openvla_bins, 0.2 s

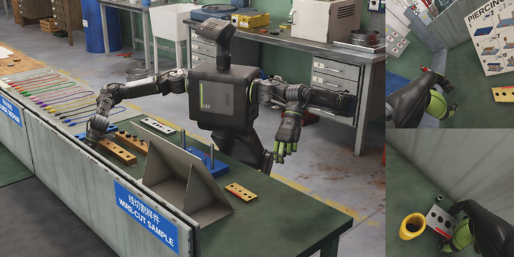R -437 194 1864, 3 92 40, -70 30 -65, 67, tips 15 5 125, 24 87 125, 6 88 125, -10 40 66, -22 39 59. L 304 97 1561, 2 91 41, 45 -38 81, 33, tips 15 -23 124, 23 -70 126, 6 -70 125, -10 -40 66, -21 -39 59. Base. Camera 939, -3 -91 -41

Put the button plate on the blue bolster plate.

128 128 128 128 128 128 157 128 130 128 128 125 128 128 125 128 128 128 128 128 128 128 128 128 128 128 128 128 87 128 128 128 128 128 128 128 128 128 128 128 128 128 128 128 128 128 128
